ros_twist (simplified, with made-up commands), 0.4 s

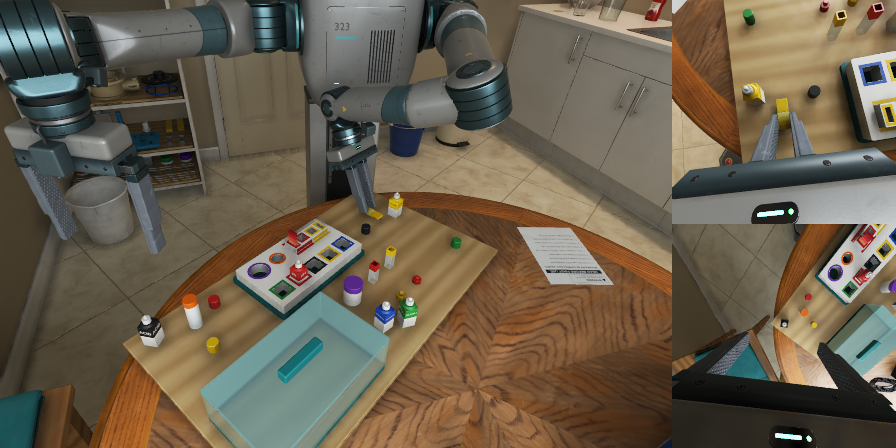R 647 -480 1014, 0 0 -100, 35 94 0, 128. L 322 -15 797, 33 26 -91, 61 -79 0, 21. Camera 1129 -252 1382, -78 15 -61, 17 99 3

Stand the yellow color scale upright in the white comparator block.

right_twist: {linear: {x: 0.000, y: 0.000, z: 0.000}, angular: {x: 0.00, y: 0.00, z: 0.00}}
right_gripper: {position: 0.128}
left_twist: {linear: {x: 0.057, y: -0.082, z: 0.073}, angular: {x: -0.48, y: 0.35, z: 1.11}}
left_gripper: {position: 0.011}
